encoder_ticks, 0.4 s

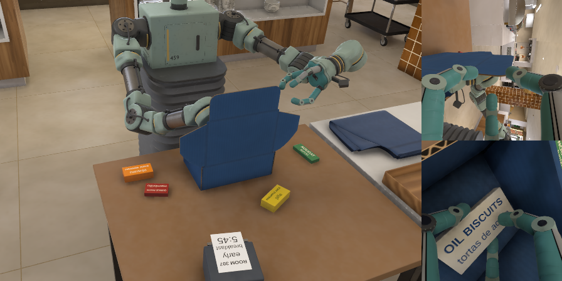R joints 57 7 -37 77 103 -115 58, 577 42 30, 3 57 -82, 88 37 29, 47, tips 0 -41 146, 15 9 142, -30 19 147. L joints 74 27 -27 61 -102 101 -55, 651 132 304, 17 -95 -26, 49 -14 86, 45, tips 0 31 147, 26 -15 146, -27 -15 147. Torso joints 265. Base. Camera 1517 -486 815, -76 33 -56, 37 93 4
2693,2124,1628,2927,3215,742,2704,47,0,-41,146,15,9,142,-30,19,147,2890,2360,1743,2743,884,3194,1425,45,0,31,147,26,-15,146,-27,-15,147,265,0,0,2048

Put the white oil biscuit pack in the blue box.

2694,2125,1628,2927,3216,742,2705,58,0,-48,147,24,14,144,-37,22,147,2890,2360,1743,2743,884,3194,1425,45,0,31,147,27,-15,146,-26,-15,146,265,0,0,2048
